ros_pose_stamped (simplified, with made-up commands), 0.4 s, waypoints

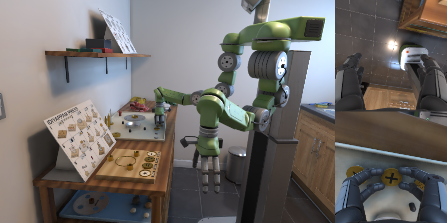R 469 -480 864, 0 0 -100, -10 100 0, 28, tips 18 -21 132, 18 22 132, -18 24 132, -18 -22 131. L 357 391 988, 0 0 -100, 0 -100 0, 126, tips 18 74 147, 18 -74 147, -18 -74 147, -18 74 147. Base. Camera 552 999 1378, -10 -96 -26, -100 9 4
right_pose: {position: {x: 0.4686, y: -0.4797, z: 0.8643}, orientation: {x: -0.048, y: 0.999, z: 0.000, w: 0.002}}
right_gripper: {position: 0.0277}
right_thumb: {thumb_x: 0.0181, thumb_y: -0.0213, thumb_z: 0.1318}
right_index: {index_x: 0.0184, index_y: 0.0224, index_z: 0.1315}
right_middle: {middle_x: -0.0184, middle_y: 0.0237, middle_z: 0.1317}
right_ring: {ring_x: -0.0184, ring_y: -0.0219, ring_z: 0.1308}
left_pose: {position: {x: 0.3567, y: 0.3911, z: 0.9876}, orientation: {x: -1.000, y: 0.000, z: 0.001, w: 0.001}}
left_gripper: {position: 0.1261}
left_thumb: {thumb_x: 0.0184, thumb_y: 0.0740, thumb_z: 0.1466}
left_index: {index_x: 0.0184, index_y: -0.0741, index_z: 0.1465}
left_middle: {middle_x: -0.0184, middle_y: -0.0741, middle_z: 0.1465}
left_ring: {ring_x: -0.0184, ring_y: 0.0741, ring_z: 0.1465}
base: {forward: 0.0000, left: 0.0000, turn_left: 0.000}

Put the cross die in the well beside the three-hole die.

right_pose: {position: {x: 0.4680, y: -0.4801, z: 0.8631}, orientation: {x: -0.048, y: 0.999, z: 0.000, w: 0.001}}
right_gripper: {position: 0.0136}
right_thumb: {thumb_x: 0.0181, thumb_y: -0.0193, thumb_z: 0.1278}
right_index: {index_x: 0.0184, index_y: 0.0121, index_z: 0.1258}
right_middle: {middle_x: -0.0184, middle_y: 0.0131, middle_z: 0.1261}
right_ring: {ring_x: -0.0184, ring_y: -0.0131, ring_z: 0.1259}
left_pose: {position: {x: 0.3566, y: 0.3912, z: 0.9876}, orientation: {x: -1.000, y: 0.000, z: 0.000, w: 0.000}}
